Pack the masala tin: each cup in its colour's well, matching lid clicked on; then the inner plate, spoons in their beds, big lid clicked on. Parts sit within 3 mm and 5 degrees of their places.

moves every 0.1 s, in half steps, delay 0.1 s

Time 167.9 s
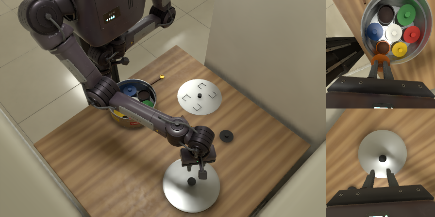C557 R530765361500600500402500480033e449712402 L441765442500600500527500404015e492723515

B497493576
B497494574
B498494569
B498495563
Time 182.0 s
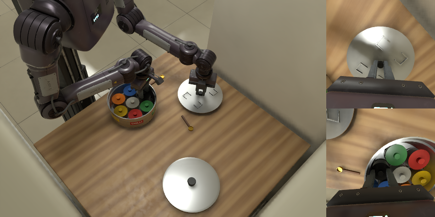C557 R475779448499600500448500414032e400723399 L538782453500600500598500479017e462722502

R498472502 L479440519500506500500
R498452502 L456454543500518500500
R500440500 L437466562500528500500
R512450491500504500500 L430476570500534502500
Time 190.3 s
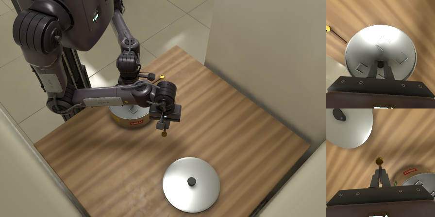C557 R498765398500600501401500512007e409724404 L464773437499600500479500402017e440723523

L498508502
L498502500
hold
hold
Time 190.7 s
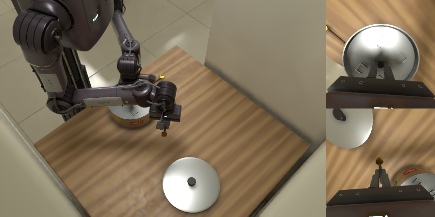C557 R498765398500600501401500512007e409724404 L464775438499600500479500402017e440723523

L498500500500500498517
hold
hold
L498498500
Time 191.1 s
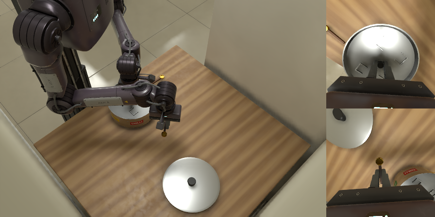C557 R498765398500600501401500512007e409724404 L464775437500600500479500402019e441723523

L498490500
L500478502
L502466508500498500500
R494498504 L507460516500494500500
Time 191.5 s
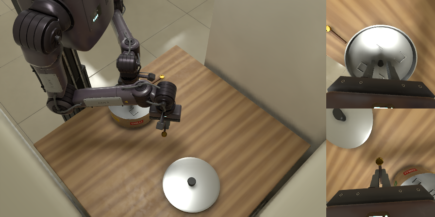C557 R498765398500600501401500512007e409724404 L464771438500600500480500402034e439723523

R481498519500508500500 L520470537500480500500
R468500536500518500500 L535484558500464500500e468490528
R459500548500528500500 L544498574500452500500
R453500553500534500500 L549506577500444500500
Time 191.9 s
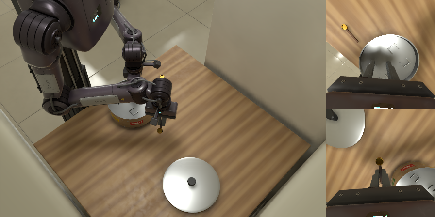C557 R492765405500600501403500525007e403724402 L471767449499600499504499400034e432720529

R455500551500536500500 L548510575502440500500
R457500547500538500500 L548512573502440500500
R459500544500538500500 L548514573500442498500
R457500547500536502500 L546516575502446498500
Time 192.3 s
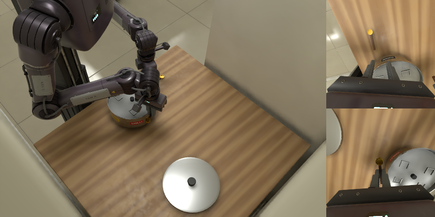C557 R483765416501600500414500551007e396722395 L482769466499600499548500412034e424716534

R453502551502536502500 L538520562502460500500
R453504551502534500500 L529526542500476500500
R460506542500526500500 L513530521500488498500
R472510530500516500500 L502528506
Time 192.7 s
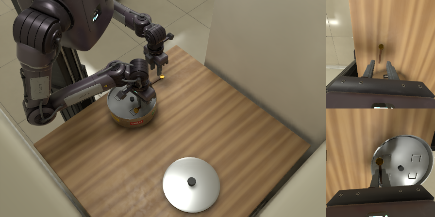C557 R473766426500600500429500571007e393720389 L489775476499600499566500425034e420715533

R485512515500508500500 L500516500
R494510506
R498510502 L498500500
R498508500
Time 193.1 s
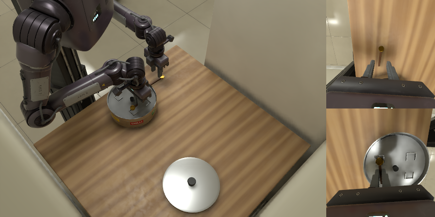C557 R472769428500600500432500573007e392720388 L489777476500600500566500425034e420715534

R498504500
hold
R498500500
hold
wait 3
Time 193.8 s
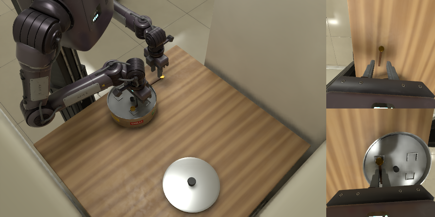C557 R472770428500600500432500573007e392720389 L489777476500600500566500425034e420715534

L500498500
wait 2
L498500500
hold
R500504500 L498510500500504500494
R502510502 L498526502500510500500
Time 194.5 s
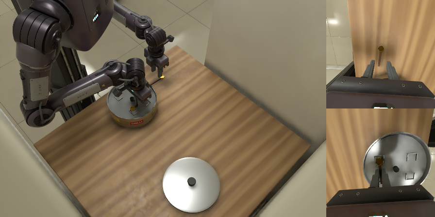C557 R472770428500600500432500573007e392720389 L489778476500600500565500424034e421715534

R502514502500502500500 L498544504500510500500
R500514502 L498554504
R498512502 L498550502
R498512500 L498534500
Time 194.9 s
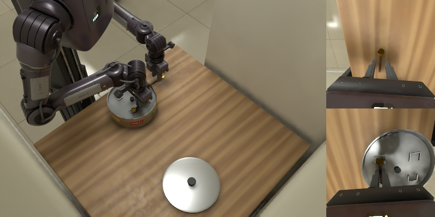C557 R472773428500600500432500574007e392720390 L489789476500600500561500421028e423716534

R498508500 L498518500
L498506500
R498500500
hold
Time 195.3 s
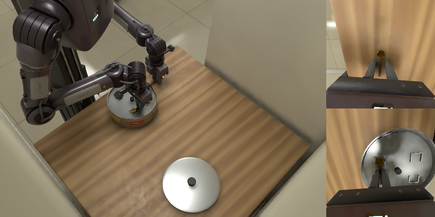C557 R472775428500600500432500574007e391720391 L489791476500600500561500421028e424716535

hold
R498500500500500500533 L496500500500500500472
L496500502500498500500
hold
R498496500 L498498500
R498482500
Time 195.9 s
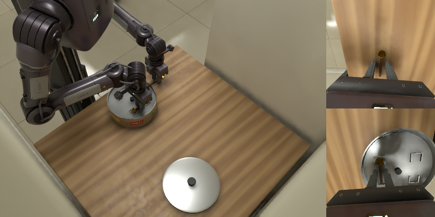C557 R472774428500600501432500574032e391720391 L489791476500600500562500422020e423716535

R500468498
R507462488500496500500
R516464473500492500500 L498498500
R533478448500486500500 L498488500
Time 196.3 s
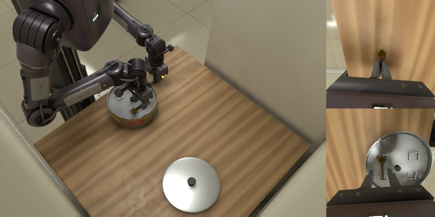C557 R474767425500600501430500572040e393720390 L489791476500600500562500422007e423716535

R546492425500478500500 L498474500
R551502415500474500500 L498448500
R553508413500470500500 L498426500500502500500
R555510413498468500500 L494426496500512500500
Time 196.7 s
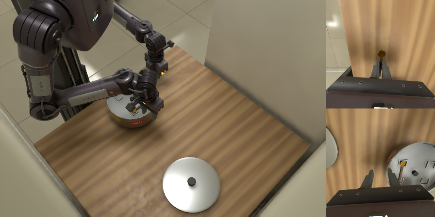C557 R486767408500600501418499557040e397722399 L489781476500600499562500421007e420715534

R555510413498466498500 L490438493500526498500
R553510415500464498500 L487460487496544496500
R551508417500464500500 L483478483490558495500
R553508415498464500500 L483486483487562491500
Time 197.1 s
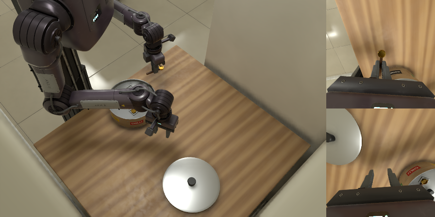C557 R498770389499600501406499533040e410724403 L487771473502600495534495406007e416713534

R553508415498464498500 L483488483487564487500
R553508415500466498500 L485492483487564485500
R555508415500468498500 L485492483487562483500
R555510413500470498500 L485494485489562481500e512488535
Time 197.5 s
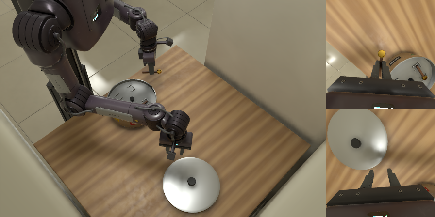C557 R510772369499600501400499507040e426723400 L483769470508598483485485402007e413710538

R553510415498472498500 L485494485491562480500e533492554
R548510423498476500500 L485494485493562480500e554488569
R540512434498482500500 L483494483495564478500e573484576
R524514459500490498500 L483494485499564478500e582484567
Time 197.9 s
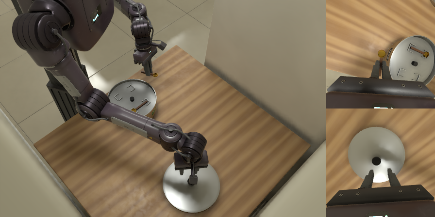C557 R521775352499600501401499488040e440717392 L481768466513596473439486422007e425707554

R507514484500496498500 L481494485503562480500e583488549
R500508496 L479496485507562480500e578492532
L479496485509562479500e571496518
L479496485509562481500e567498508
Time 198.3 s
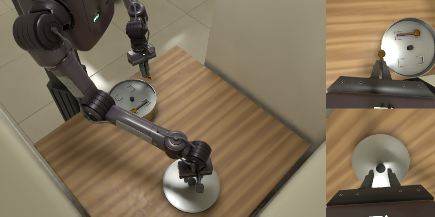C557 R522777350500600501401500487040e442717390 L477767462514595471409501459007e443704563

L477496483509562481500e562500500
L475496481509564481500
L473494480509564481500
L471494478509562481500
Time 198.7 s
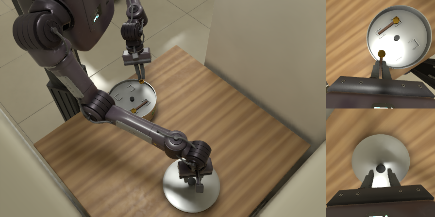C557 R523777350500600501401500487040e441717390 L472766458514595471402517508007e457704562

L466494474509562481500
L460494472515562485500
L458492470522558491500
L460492472526542500500e344568407
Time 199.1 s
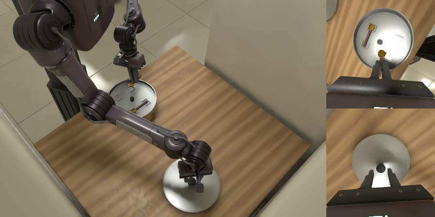C557 R523777350500600501401500487040e441717390 L465764452511596476418523553007e456712552

R494498500 L463498482528528506500e340544399
L463498488531522510500e386526404
L469500488527518508500e441516423
L473508486521512509500e477512443
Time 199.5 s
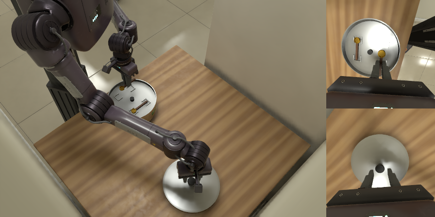C557 R522777350500600501401500487040e441717390 L457764448502600495430505571007e431719533

L481514489510508505500e498508468
L490520497e508504492
L496522502e514502503
L496524504e514502503
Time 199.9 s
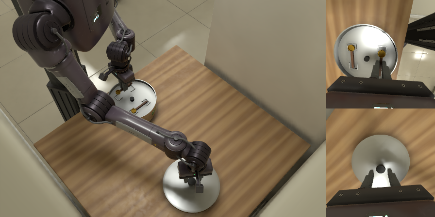C557 R522777350500600501401500487040e441717390 L455768446500600500432500574007e432720530

L498516504e510502501
hold
L500500502
hold
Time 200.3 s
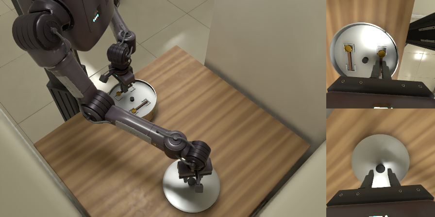C557 R522777350500600501401500487040e441717390 L455770447500600500432500573007e433720530

L498500502
hold
hold
R500498504 L498500502
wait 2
R498500502500500500512 L498500502
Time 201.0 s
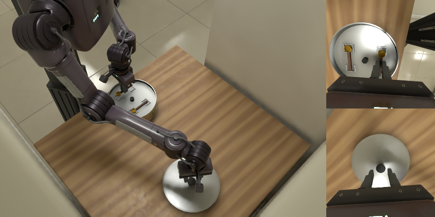C557 R522777350500600501401500487040e441717390 L455770447500600500432500573007e434720530

R498512504 L496508502
R498526504 L496518502500498500500
R498536504 L498520502
R500538502 L498518502
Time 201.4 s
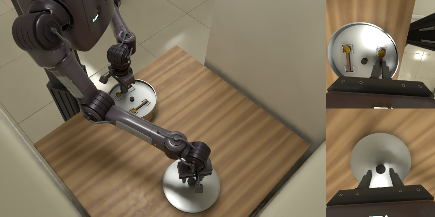C557 R522782351500600501401500487052e442716390 L455773447500600500431500573007e436720531

R500530502 L498510502
R498518502
hold
R498500502
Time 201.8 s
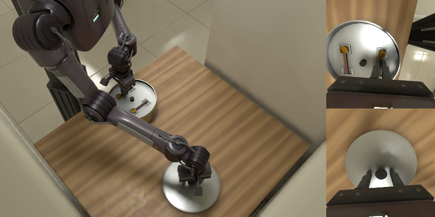C557 R522788351499600501401500487052e443716390 L455775447500600500431500573007e437720532

hold
hold
R498498500498500500460 L498500502500500500517
R496498498498500500460
R496498500500500500460
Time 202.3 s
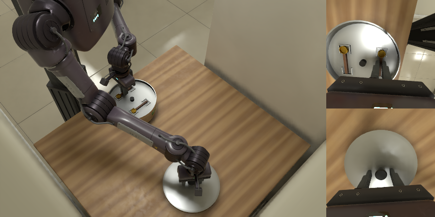C557 R522788350499600500401500487051e442716390 L455775447500600500431500573007e437720532

R498498502500500500460 L498498500
R498498502500500500469 L500486500
R498496502 L500474502
R498486502 L508462508500498500500
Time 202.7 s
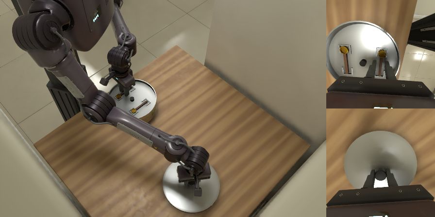C557 R522788350499600500401500487030e442716390 L455774447500600500432500573024e436720531

R498472502 L521458517500492498500
R500446502 L548468531500482498500
R498424506 L571482546500472500500
R489428521500496500500 L577492552500466500500
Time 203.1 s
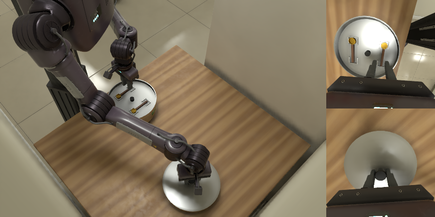C557 R522779350500600500401500487030e441717391 L463766451500600500425500566024e426718530

R478446539500492500500 L577498550500464500500
R466462564500486500500 L575500548500464500500
R455476587500480500500 L573500548502464498500
R448484597500476500500 L577500550502464498500
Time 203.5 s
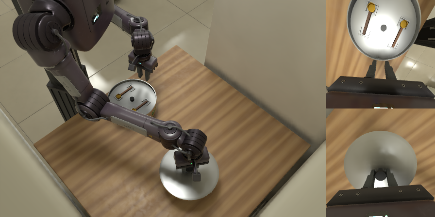C557 R518769358500600500402500481030e435720395 L478765461499600500411499546024e421717527

R448488597500472502500 L577500548500466498500
R450490597500470502500e446510543 L564500538500474498500
R449490595502468500500e446506541 L546500527500484498500
R449490595502468500500e444504533 L523500515
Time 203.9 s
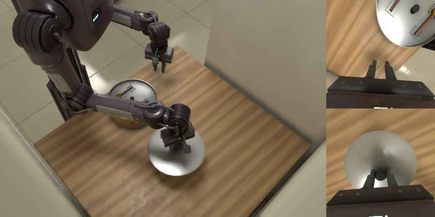C557 R506766382500600500409500458030e417724407 L495765471500600500402500522024e421719518

R448488597500468502500
R448488597500466502500
R449490595500466500500 L498498500500500500500
R449490595500468500500
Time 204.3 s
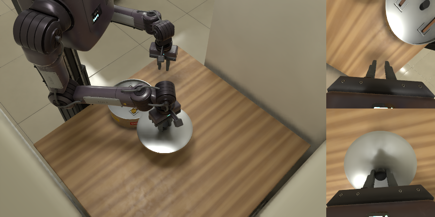C557 R495764403500600500423500437030e405724410 L497765472500600500402500521024e421719518

R449490595502468500500
R450490597502470500500
R447490595500472500500
R447490595500474502500
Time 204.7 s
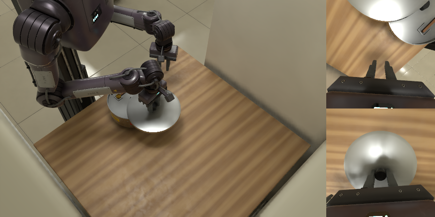C557 R484762424500600500439500420030e396722408 L497765472500600500402500521024e422719517

R451494591500476502500
R460500574500482500500
R471504552502488500500
R484510527
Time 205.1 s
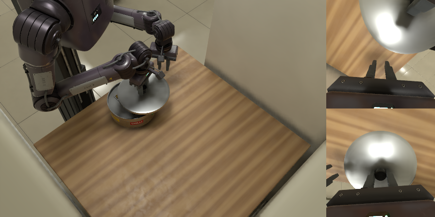C557 R474761442500600499453499412030e395722405 L497765472500600500402500521024e422719517

R494514508
R498512500
R500510500
R498506500
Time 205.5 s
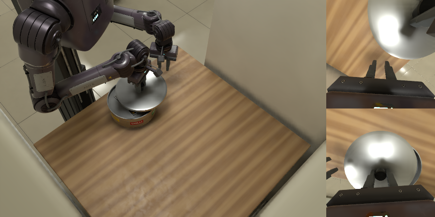C557 R473764444499600500454500411030e395722404 L497765472500600500402500521024e422719517

hold
R498498500
hold
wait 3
R498500498 L500498500
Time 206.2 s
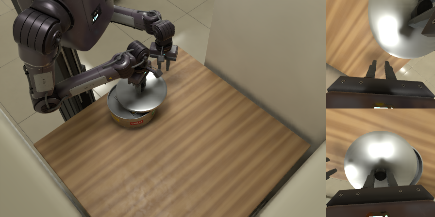C557 R473765444499600500454500411030e395722404 L497765472500600500402500521024e422719517

hold
hold
hold
R481498489
R465500478e463490488
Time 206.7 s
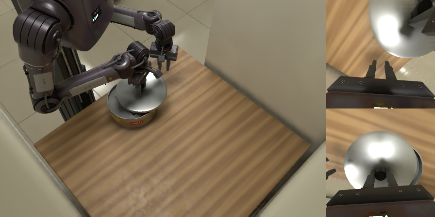C557 R473765444499600500454500411030e393722403 L497765472500600500402500521024e422719517

R456502472e455486485
R458504474e459484480
R469504482e473488484
R483506489e485492489
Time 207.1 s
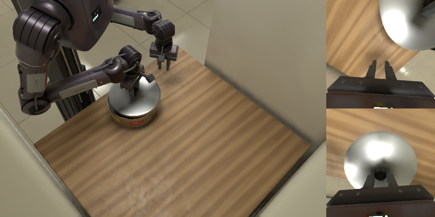C557 R464766438500600500454500411030e384719399 L497765472500600500402500521024e422719517

R492510494e496496494 L500500500
R496512500e500500494
R498514502e504502494
R498512500e504500496
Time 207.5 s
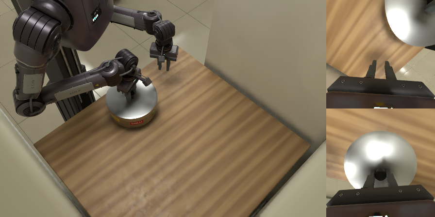C557 R463769437499600500454500411030e384718397 L498765472500600500402500521024e422719517

R498506500e502500498
Re502500500
hold
hold
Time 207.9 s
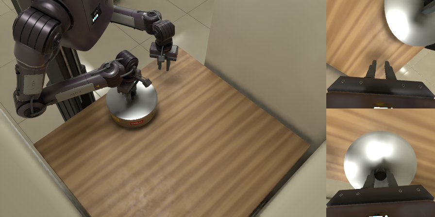C557 R463770437499600500454500411030e384718397 L497765472500600500402500521024e422719517

R498506500
R498512500
R498516498
R498522498
hold
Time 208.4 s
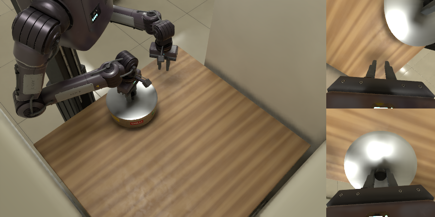C557 R463770437500600500454500411030e384718396 L497765472500600500402500521024e422719517

R498520498
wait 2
R498510498498500502519
R498502498
R498500498
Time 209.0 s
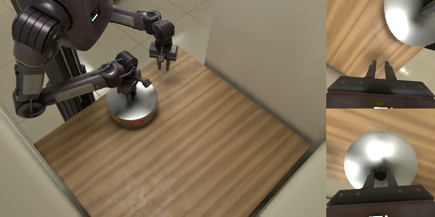C557 R463770437500600500454500411030e384718396 L497765472500600500402500521024e422719517

R498498498
R498488498
R498476500
R498460500
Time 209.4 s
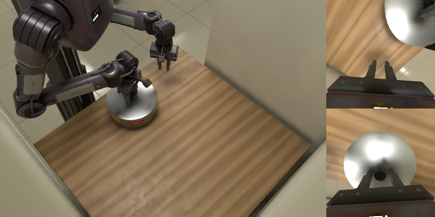C557 R463769437499600500454500411049e384718397 L497765472500600500402500521024e422719517

R500448496
R507456478
R513470455
R522484431
